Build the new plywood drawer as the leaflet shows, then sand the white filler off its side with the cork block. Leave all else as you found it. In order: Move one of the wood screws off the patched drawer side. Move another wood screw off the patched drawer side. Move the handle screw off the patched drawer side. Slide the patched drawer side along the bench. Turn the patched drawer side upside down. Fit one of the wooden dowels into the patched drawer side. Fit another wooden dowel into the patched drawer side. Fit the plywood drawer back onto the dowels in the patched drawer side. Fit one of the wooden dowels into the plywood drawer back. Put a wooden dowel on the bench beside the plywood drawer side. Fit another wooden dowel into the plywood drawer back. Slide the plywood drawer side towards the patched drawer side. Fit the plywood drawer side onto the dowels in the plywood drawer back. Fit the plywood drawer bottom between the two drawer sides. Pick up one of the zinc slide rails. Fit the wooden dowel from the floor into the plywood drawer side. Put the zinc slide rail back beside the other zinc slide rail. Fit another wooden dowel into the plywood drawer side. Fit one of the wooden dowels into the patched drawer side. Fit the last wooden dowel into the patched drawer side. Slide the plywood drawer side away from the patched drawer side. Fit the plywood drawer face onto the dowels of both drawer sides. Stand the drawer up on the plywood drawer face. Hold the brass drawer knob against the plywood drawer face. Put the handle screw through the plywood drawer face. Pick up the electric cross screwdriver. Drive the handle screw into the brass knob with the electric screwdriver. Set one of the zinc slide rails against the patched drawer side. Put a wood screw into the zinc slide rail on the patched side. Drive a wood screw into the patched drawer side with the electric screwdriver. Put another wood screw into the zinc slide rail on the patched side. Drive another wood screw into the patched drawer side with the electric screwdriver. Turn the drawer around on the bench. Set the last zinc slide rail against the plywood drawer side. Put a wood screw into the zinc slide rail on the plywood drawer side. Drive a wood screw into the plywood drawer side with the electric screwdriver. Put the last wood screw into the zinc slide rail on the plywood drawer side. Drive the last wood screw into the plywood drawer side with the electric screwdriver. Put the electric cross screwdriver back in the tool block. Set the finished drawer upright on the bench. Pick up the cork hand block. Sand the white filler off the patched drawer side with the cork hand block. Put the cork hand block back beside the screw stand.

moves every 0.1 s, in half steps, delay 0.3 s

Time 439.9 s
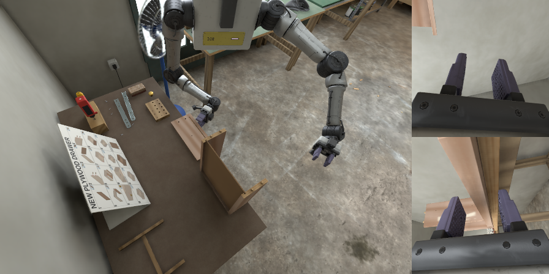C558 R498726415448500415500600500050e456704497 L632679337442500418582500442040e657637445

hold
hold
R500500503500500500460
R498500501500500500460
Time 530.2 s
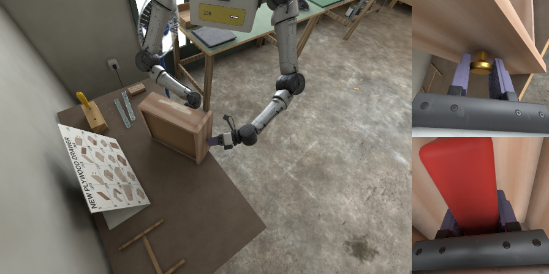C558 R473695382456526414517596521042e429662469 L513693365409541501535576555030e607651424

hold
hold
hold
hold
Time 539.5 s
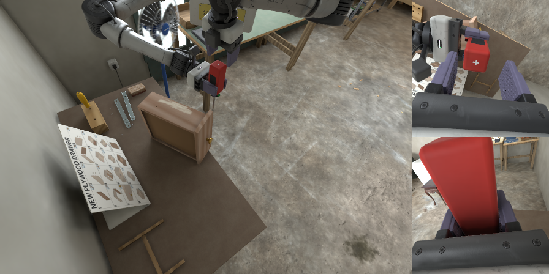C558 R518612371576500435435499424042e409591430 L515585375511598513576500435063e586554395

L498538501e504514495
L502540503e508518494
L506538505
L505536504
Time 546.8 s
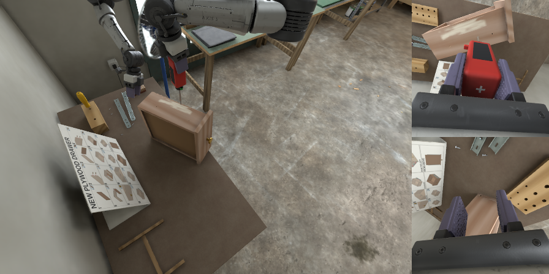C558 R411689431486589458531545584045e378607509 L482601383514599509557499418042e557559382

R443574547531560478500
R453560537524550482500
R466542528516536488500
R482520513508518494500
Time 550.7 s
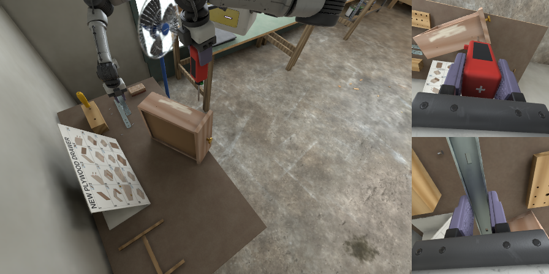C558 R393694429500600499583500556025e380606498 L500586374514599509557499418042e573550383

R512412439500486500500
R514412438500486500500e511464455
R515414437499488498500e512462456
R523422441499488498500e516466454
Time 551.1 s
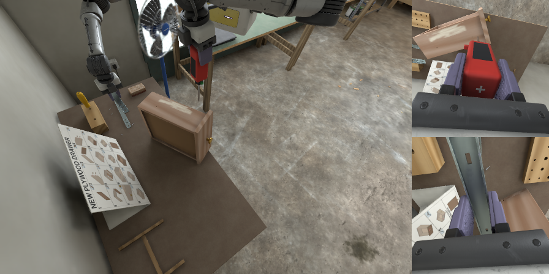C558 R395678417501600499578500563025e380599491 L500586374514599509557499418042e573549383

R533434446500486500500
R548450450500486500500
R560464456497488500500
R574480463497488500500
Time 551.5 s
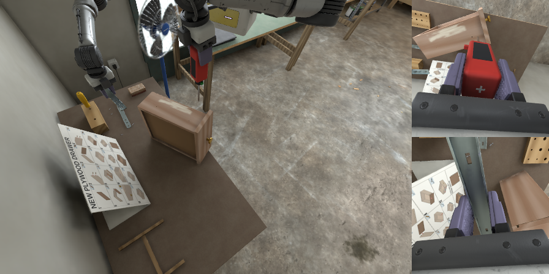C558 R399657402502600498570500571025e383592481 L500586374515599509557499418042e573550383

R586494469499486498500
R599506472499486498500e534502448
R603512474499486498500e537500448
R605512475500488500500
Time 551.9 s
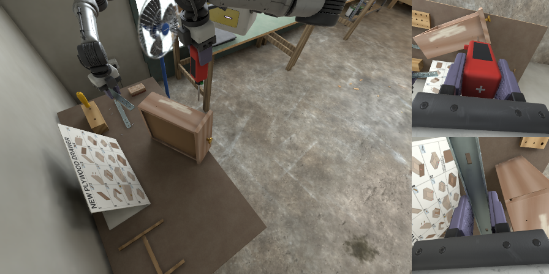C558 R409649394502600498564501577025e388589472 L500586374515599509557499418042e573550383

R605514475500488500500
R605514475499486498500
R598516478499488498500
R571522482499492498500
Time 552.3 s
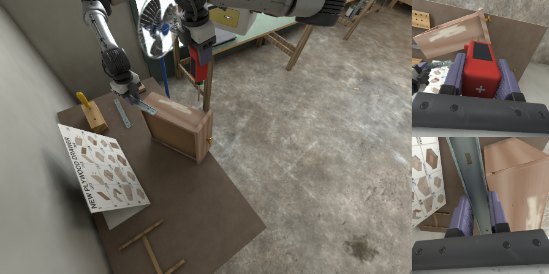C558 R433651387503600498555500584025e396590460 L500586374515599509557499418042e573550383

R540528490499496498500
R515522497500498500500
hold
hold
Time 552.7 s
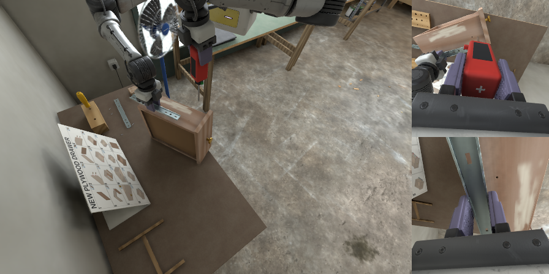C558 R453655383504600498547500588025e406594450 L500586374515599509557499418042e573549383

hold
R514502499e508492491
R529504496e517496485
R536506496
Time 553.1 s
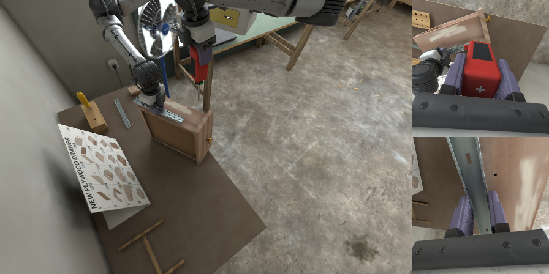C558 R455658382504600498547500588025e408595449 L500586374514599509557499418042e573549383

R535506497
R533506498499500498500
R535506497
R535506497
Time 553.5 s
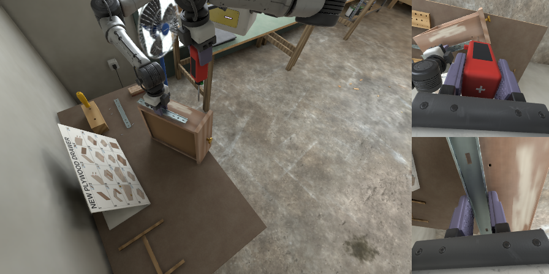C558 R460659382504600498547500588025e410595447 L500586374515599509557499418042e573550383

R532506496
R519504499
hold
hold
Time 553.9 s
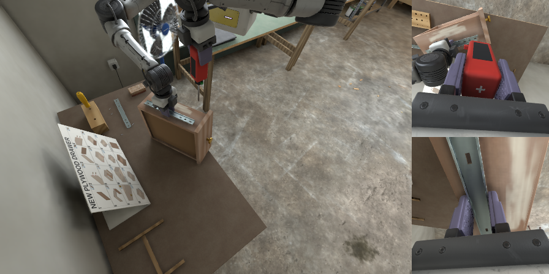C558 R468660381504600497547501588025e414597444 L500586374514599509557499418042e573550383

hold
R502502499
R502506499
R502504499
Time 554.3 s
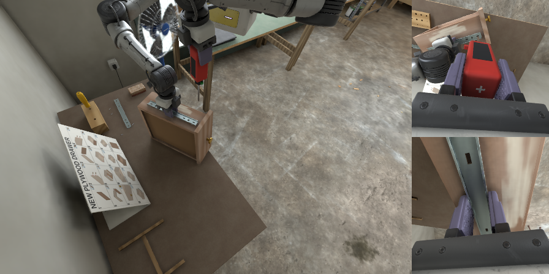C558 R470661381504600497547500588025e416597443 L500586374514599509557499418042e573550383

hold
hold
R500500500
R500502500502500499513
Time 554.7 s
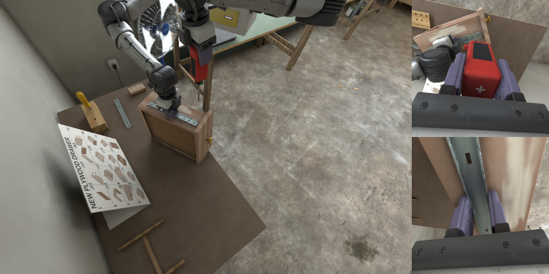C558 R470662381504600497547500588025e416598443 L500586374514599509557499418042e573550383

hold
hold
hold
hold
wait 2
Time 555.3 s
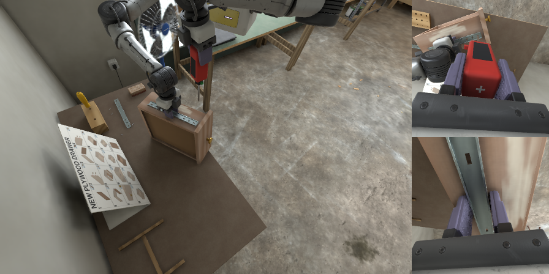C558 R471662381505600498547500588032e416598443 L500586374514599509557499418042e573550383

hold
R500488500
R498474504
R488460511497508500500
R478456524494520499500
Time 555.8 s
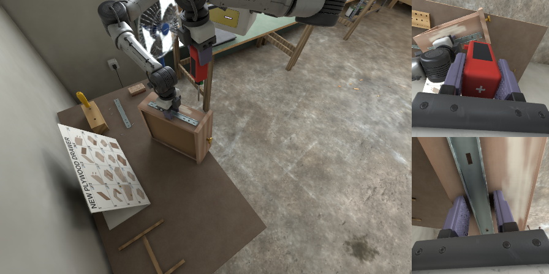C558 R470662381505600498547500588038e416598443 L500586374514599509557499418042e573550383

R460462544490538497500e439472545
R447472559486550495500
R438478568485556496500
R438476571485558496500
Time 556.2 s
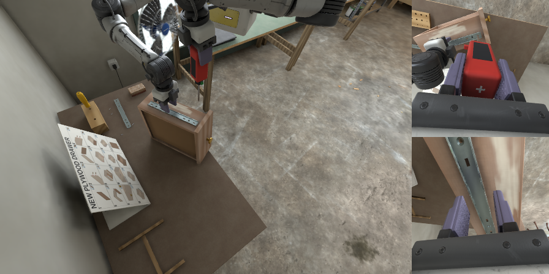C558 R467653385505600494556502583038e412594446 L500586374514599509557499418042e573550383

R437476569485560493500
R437476569485558493500
R437476569485558493500
R437476569485558496500e454490589
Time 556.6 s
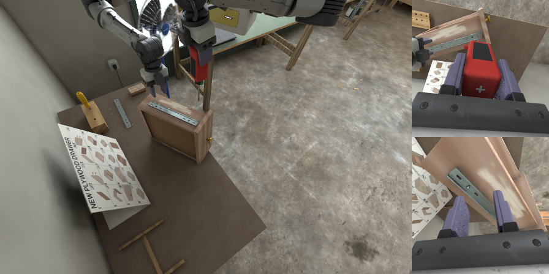C558 R454648400503598481585508552038e395591461 L500586374514599509557499418042e573550383

R435478570485560496500
R435476570486560495500
R436476572485558493500
R438476568485556496500
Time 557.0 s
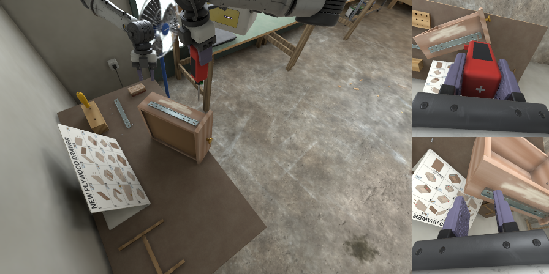C558 R440643415496595469599508511038e383590481 L500586374514599509557499418042e573549383

R450482557488546497500
R462490540492534496492
R469512518499522496500
R468534504506514495500
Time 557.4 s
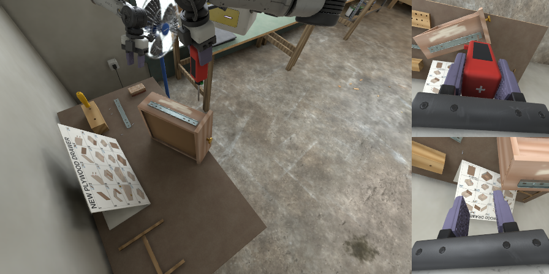C558 R427637430485591462595502468038e376589502 L500586374514599509557499418042e573549383

R460560497513514491500e500510507
R449576495516518488500
R442582495516520488500
R443584497516518488500
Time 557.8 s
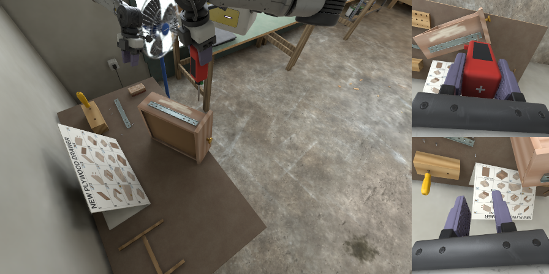C558 R420642433483592466589499454030e375590511 L500586374514599509557499418042e573549383

R443584497516518488500
R443582497516520488500
R443582497516520488500
R445582496516520488500e507522475
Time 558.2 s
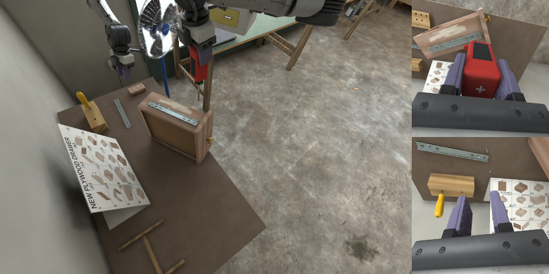C558 R408660432488597480581498442030e375594512 L500586374514599509557499418042e573549383

R444582494516518488500
R444582494515516489500
R442584495510512493500
R444582494505508496500
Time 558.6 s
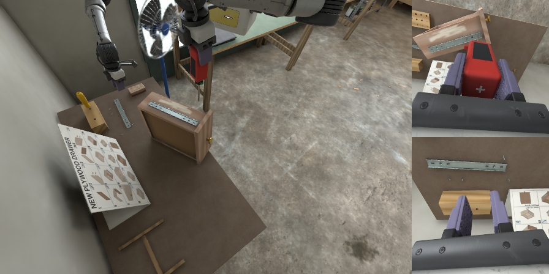C558 R396678432495600494571499430030e376600508 L500586374515599509557499418042e573549383

R442580493
R441582491
R441582491e524544465
R444580491e528544460
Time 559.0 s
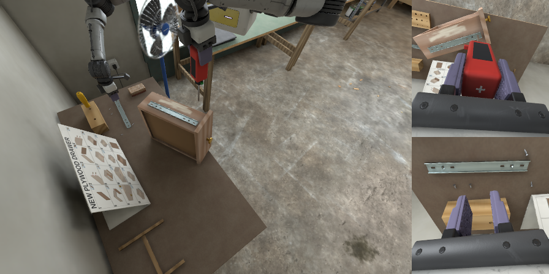C558 R383696430500600501565500424030e379608502 L500586374515599509557499418042e573549383

R452564493e527540465
R466546495e523532473
R483524497
hold
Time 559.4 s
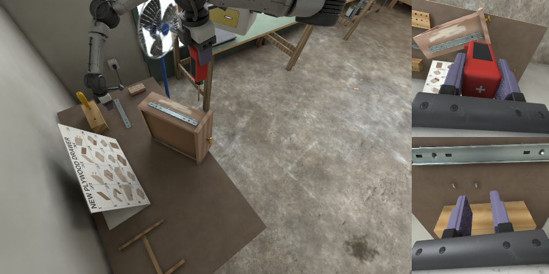C558 R372711429500600501565500424030e384617494 L500586374515599509557499418042e573550383

hold
R499498498
R499502498
R499518498
